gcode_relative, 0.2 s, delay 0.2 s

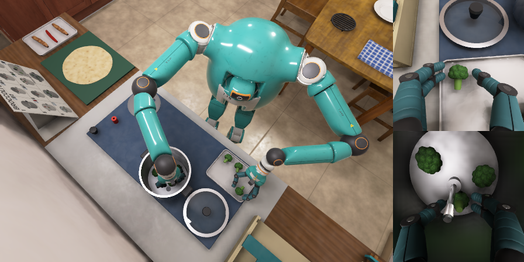R 597 -153 89, 4 4 -100, -73 68 0, 47, tips 0 -33 146, 12 32 147, -12 32 146. L 524 146 48, 57 -28 -77, -47 -88 -2, 50, tips 0 34 146, 12 -33 146, -12 -33 147. Base. Camera 731 -32 1028, -39 -10 -92, -33 94 4

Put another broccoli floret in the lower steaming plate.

T1 G91 G1 X-0.1 Y0.0 Z-0.9 A0.0 B0.0 C0.0 S47.3
T2 G91 G1 X0.0 Y0.0 Z0.0 A0.0 B0.0 C0.0 S50.9
